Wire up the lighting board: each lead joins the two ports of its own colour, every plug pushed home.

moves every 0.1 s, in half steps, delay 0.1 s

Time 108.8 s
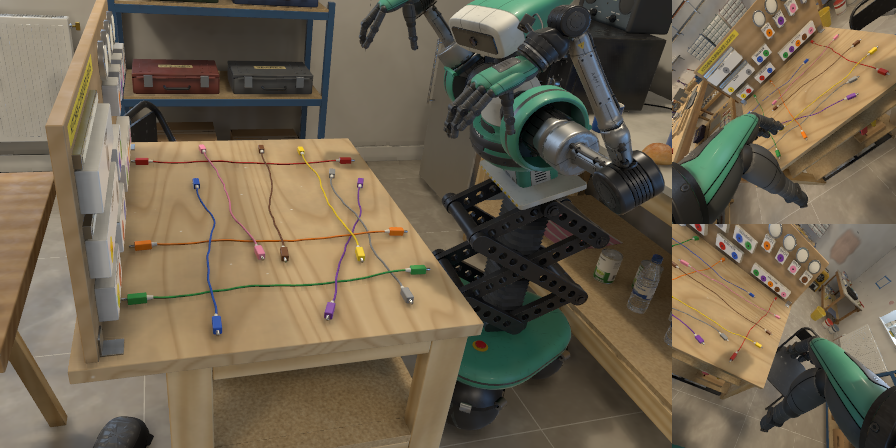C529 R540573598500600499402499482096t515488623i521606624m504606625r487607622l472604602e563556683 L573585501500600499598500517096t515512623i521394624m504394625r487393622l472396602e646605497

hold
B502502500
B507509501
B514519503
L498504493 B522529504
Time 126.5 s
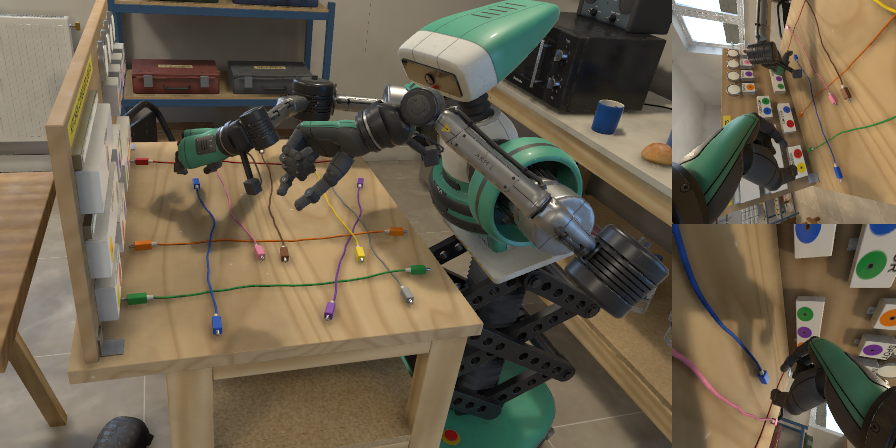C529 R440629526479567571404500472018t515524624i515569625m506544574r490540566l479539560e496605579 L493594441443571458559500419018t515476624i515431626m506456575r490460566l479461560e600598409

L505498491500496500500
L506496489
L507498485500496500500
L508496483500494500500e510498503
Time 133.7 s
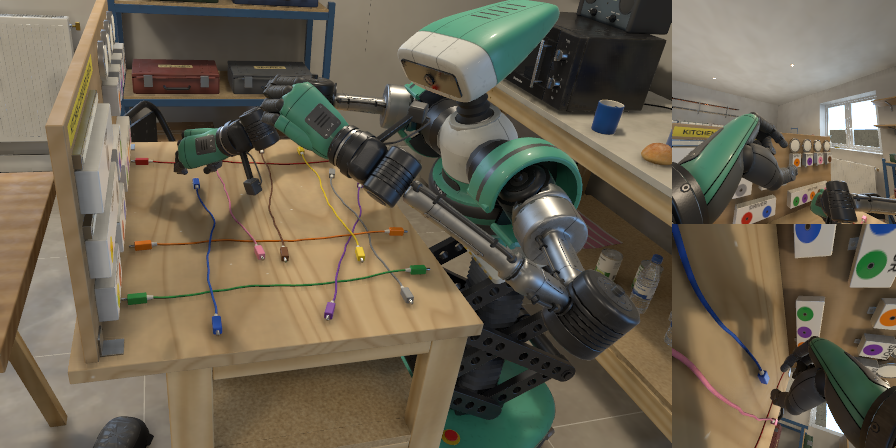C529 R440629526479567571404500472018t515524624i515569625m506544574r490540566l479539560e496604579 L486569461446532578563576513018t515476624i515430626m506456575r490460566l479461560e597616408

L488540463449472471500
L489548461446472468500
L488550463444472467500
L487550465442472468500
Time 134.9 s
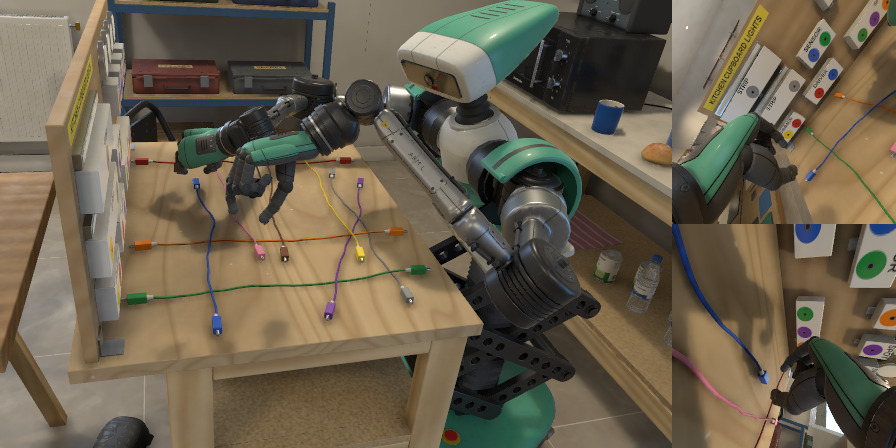C529 R440629526479567571404500472018t515524624i515569625m506544574r490540566l479539560e496604579 L479601432479593470597523504018t515476624i515430626m506456575r490460566l479461560e576606411

L483562464445474470500e451484520
L481562465449478471500
L478564470457480474500
L474566475467486480500
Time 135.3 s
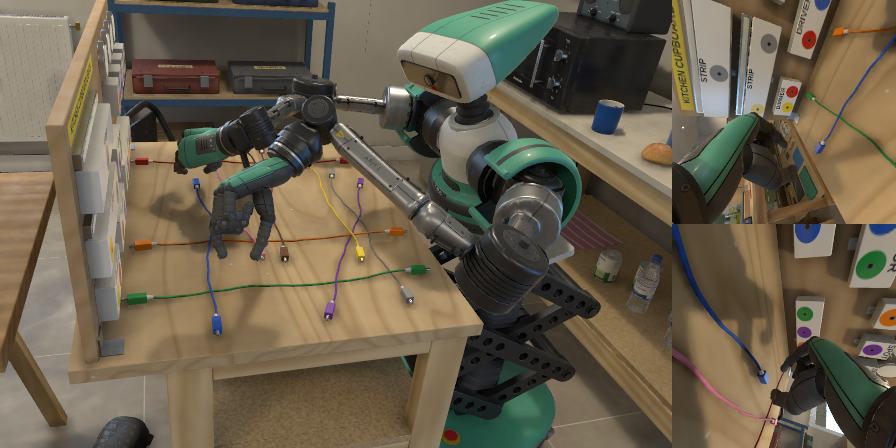C529 R440628526479567571404500472018t515524624i515569625m506544574r490540566l479539560e496604579 L476614423508576435598505518018t515476624i515430626m506456575r490460566l479461560e563604416

L472566478475490486500
L474556485486494492500
L477548490492496497500
L481534495
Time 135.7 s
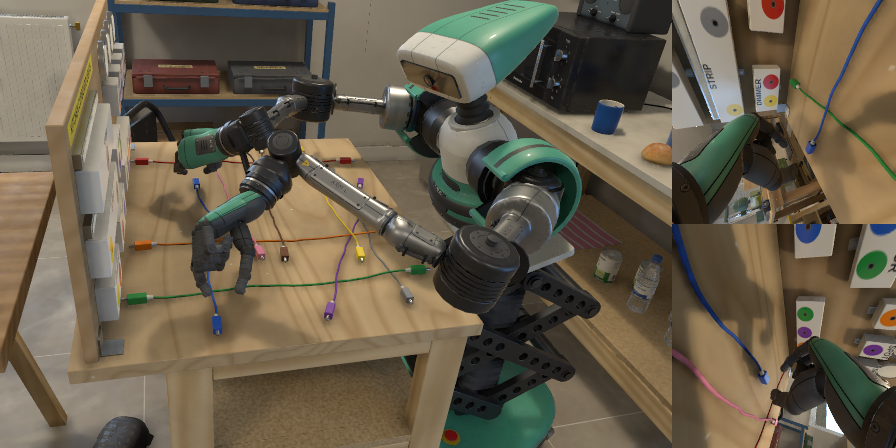C529 R440629526479567571404500472018t515524624i515569625m506544574r490540566l479539560e496604579 L471625419518567428597500524018t515476624i515430626m506456575r490460566l479461560e558608419

L485526496
L491514498
hold
hold
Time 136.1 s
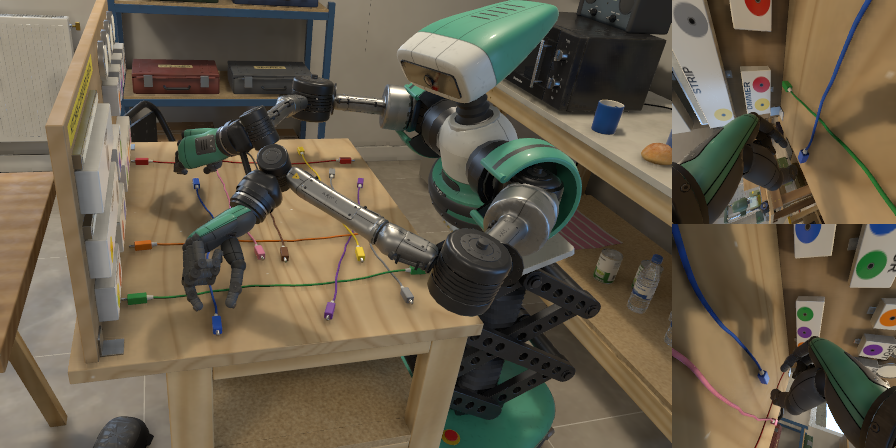C529 R440629526479567571404500472018t515524624i515569625m506544574r490540566l479539560e496604579 L469629418518567428597500524018t515476624i515430626m506456575r490460566l479461560e557609420

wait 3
L501502498t500499500i500501500
L503512490500498500500t500494500i500505500
L503524482500496500500
L504530485500496500500t500495500i500506500
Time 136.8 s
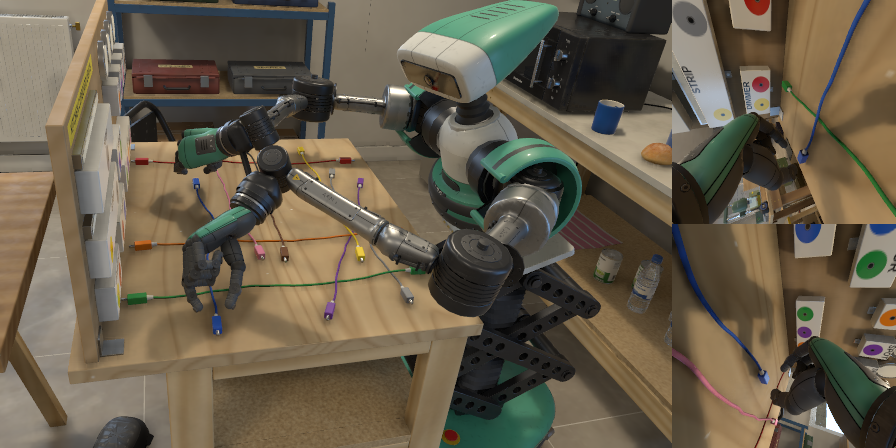C529 R440629526479567571404500472018t515524624i515569625m506544574r490540566l479539560e496604579 L469629418518567428597500524016t515475625i515432626m506456575r490460566l479461560e557610420

L502528494t500495500i500506500
L500518500t500496500i500506500e501500498
Lt500495500i501506500
Lt500495500i501506500
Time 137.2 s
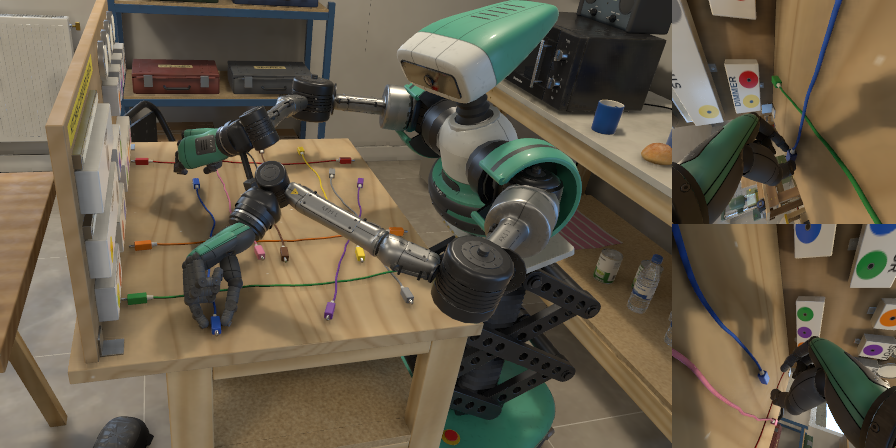C529 R440629526479567571404500472018t515524624i515569625m506544574r490540566l479539560e496604579 L469635416519567428597500526006t515468625i515439626m506456575r490460566l479461560e558611419

Lt500497500i501506500
Lt500494498i501507498m500500499r500500499
Lt501487495i502513494m500500497r500500497l501500497
Lt502481493i503518492
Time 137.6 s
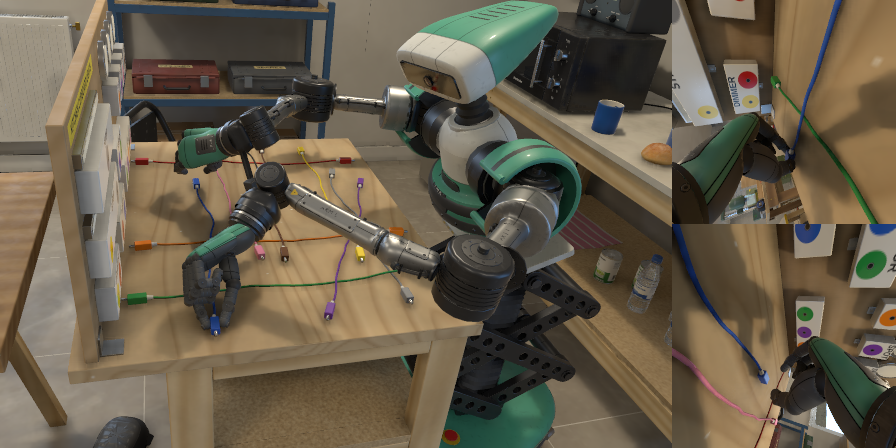C529 R440629526479567571404500472018t515524624i515569625m506544574r490540566l479539560e496604579 L469635416519567428597500526002t515467625i516443626m506456574r490460566l479461560e558611419

L502500501i503517493m500500497r500500497
Lm500500497r500500497l501500497
Li503517493m500500497
Lm500500497r500500497
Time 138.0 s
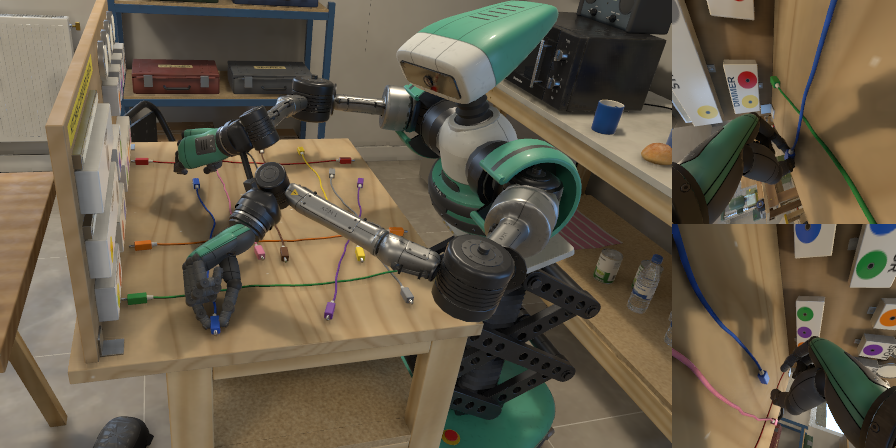C529 R440629526479567571404500472018t515524624i515569625m506544574r490540566l479539560e496604579 L469635416519567428597500526001t515465624i517443626m506456570r491460562l479461556e558611419

R500494503 L500494500500502500500i502518493m500500497r500500497l500500498
R502484507 L500482500500506500500
R505468519 L499468507500514500500m500500497r499500497l500500498
R510454536498500499500 L498456519502524501500
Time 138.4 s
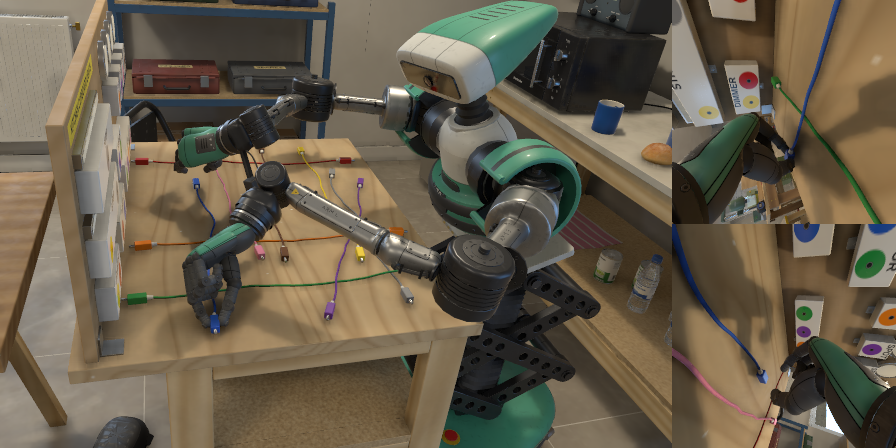C529 R440628526479567571404500472018t515524624i515569625m506544574r490540566l479539560e496604580 L469634416518567428597500524001t515465624i516443625m506456567r491460559l479461554e558611419

R516444555e501472554 L491458538502534501500
R518438572e505464569 L482468557500544500500m500500497r500499499l500499499
R518436577e509456573 L475480574500550500500
R518442577e517446573 L472490585500554500500
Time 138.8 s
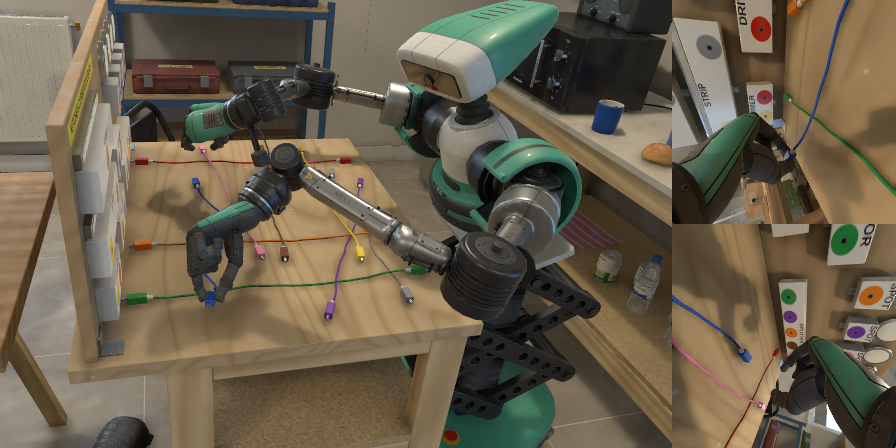C529 R443617536479567571404500472018t515524624i515569625m506544574r490540566l479539560e496599590 L467626423502567426600500502001t515465624i516443626m506456565r490460558l479461552e561608417

R515450565501500498500e521446564 L468492587502556501500
R513462548e520454546 L468492587502556501500t503482494m500499500r500499499l500499499
R509478527e513470523 L470492585502556501500
L470494585503556500500
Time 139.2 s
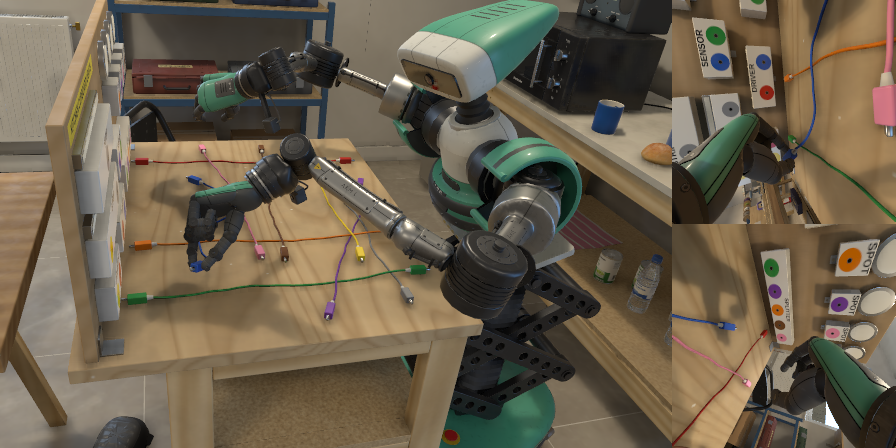C529 R446607550479567571404500471018t515524624i515569625m506544574r490540566l479539560e501588604 L458624442471567431592500461001t515465624i516443626m506455563r490459557l478459551e560608418

R500498503 L468496584503556500500r499498499l500499500
L465492584502556501500
L468492584502554501500
L468492584502554501500
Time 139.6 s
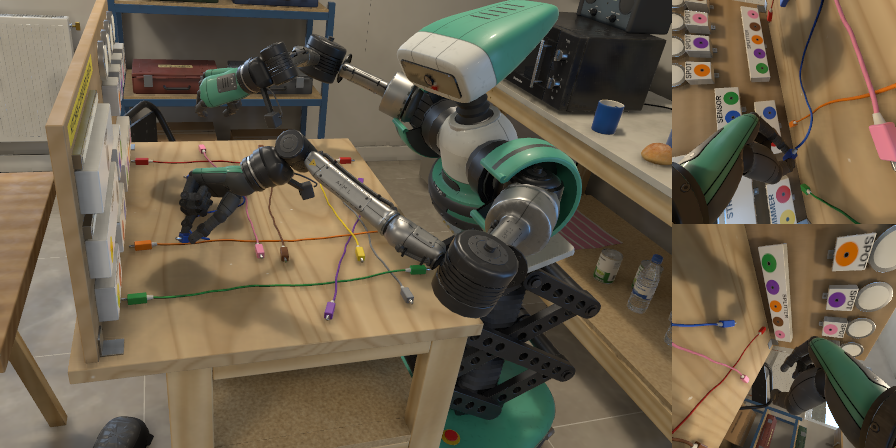C529 R446606551479567571404500471018t515524624i515569625m506544574r490540566l479539560e501587604 L451623457450567445573500432001t515465624i516443626m506455563r490458556l478458551e558609419

L464494579502554501500e468498521
L461494571502552501500
L455498551502544501500
L452502529500534503500
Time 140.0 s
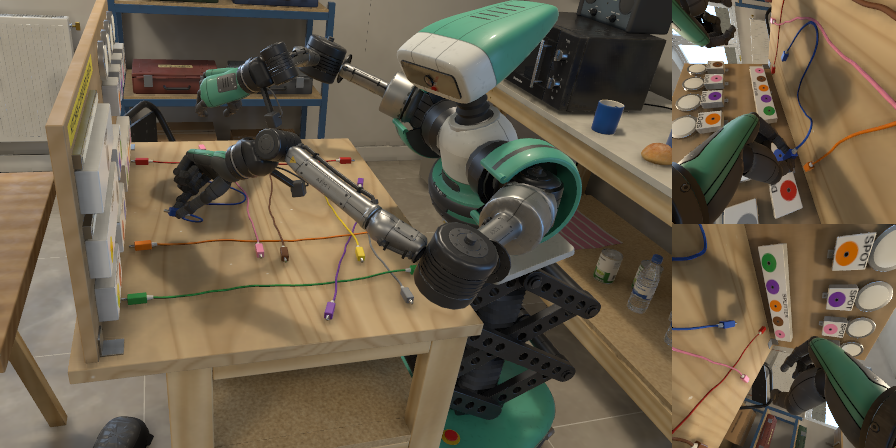C529 R447606551479567571404501471018t515524624i515569625m506544574r490540566l479539560e501588604 L442622476432567470540500408001t515465624i516443626m506455563r490457556l478458551e549610425

L455506509499522502500
L464506497500514500500
L478504496500508500500
hold
